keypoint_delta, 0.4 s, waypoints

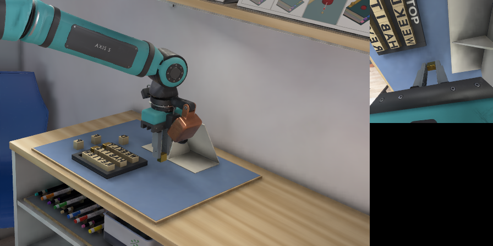R -16 647 1443, 0 100 0, 68 0 73, 21. Camera 1490, 3 36 93, 100 -7 0

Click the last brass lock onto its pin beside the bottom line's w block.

R343483529512500516485500486
